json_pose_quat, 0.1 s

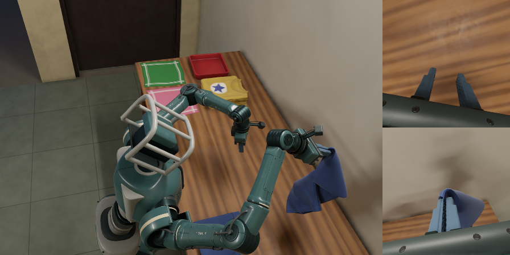R 576 -204 510, 88 -1 -47, -1 -100 0, 3. L 481 160 163, 18 1 -98, -49 -87 -9, 38. Base. Camera -85 -836 1384, 21 67 -71, 97 -26 5
{"right": {"position": [0.576, -0.204, 0.510], "rotation": [0.001, 0.857, -0.006, 0.515], "gripper": 0.003}, "left": {"position": [0.481, 0.160, 0.163], "rotation": [0.026, -0.963, 0.256, -0.086], "gripper": 0.038}, "base": [0.000, 0.000, 0.000]}

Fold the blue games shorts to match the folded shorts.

{"right": {"rotation": [0.001, 0.857, -0.006, 0.516], "gripper": 0.006}, "left": {"position": [0.481, 0.161, 0.163]}}
